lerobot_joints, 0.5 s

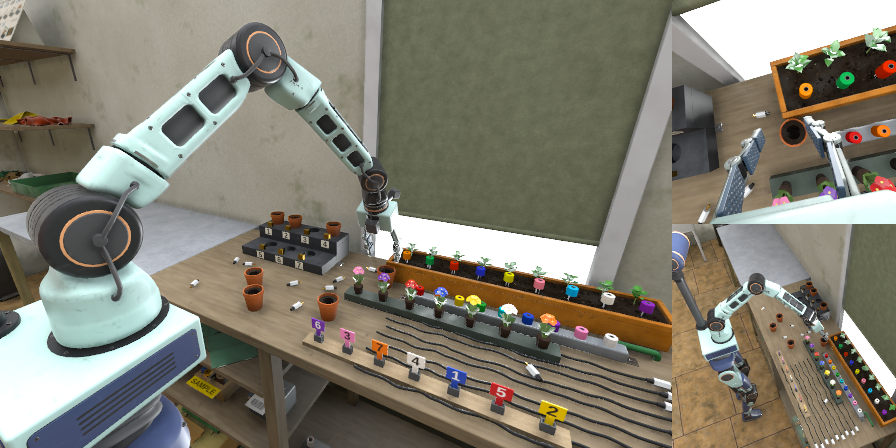R joints 11 46 -12 91 43 25 -55, 664 -180 112, 43 2 -90, 2 -100 -1, 70. Torso joints 442. Base. Camera -146 -483 516, 81 47 -35, 50 -87 -1
{"j1.pos": 11.3, "j2.pos": 46.1, "j3.pos": -12.0, "j4.pos": 90.8, "j5.pos": 42.7, "j6.pos": 25.4, "j7.pos": -54.8, "grip.pos": 51, "t1.pos": 441.8, "forward.pos": 0.0, "left.pos": 0.0, "turn_left.pos": 0.0}

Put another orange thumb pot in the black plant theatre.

{"j1.pos": 13.5, "j2.pos": 48.1, "j3.pos": -10.6, "j4.pos": 90.4, "j5.pos": 43.4, "j6.pos": 23.9, "j7.pos": -56.7, "grip.pos": 51, "t1.pos": 441.9, "forward.pos": 0.0, "left.pos": 0.0, "turn_left.pos": 0.0}
